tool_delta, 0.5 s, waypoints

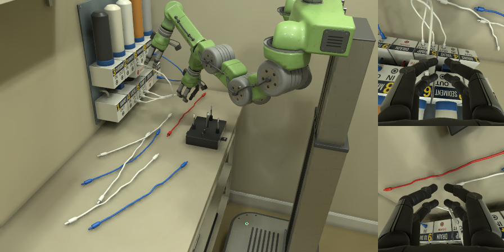R -7 764 1467, -23 94 26, -68 4 -73, 12, tips 19 -14 146, 18 14 147, -18 13 147, -18 -13 146. L -162 590 1462, -41 90 11, -17 4 -98, 11, tips 18 14 147, 18 -14 146, -18 -14 146, -18 14 146. Base. Camera 1691, 0 54 84, 100 -1 0

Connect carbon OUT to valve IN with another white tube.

R511566506515519562501t500500500i500501500m500501500r500499500 L519656578494519464499t501500500i500500500m500500500r500500500 B500500500
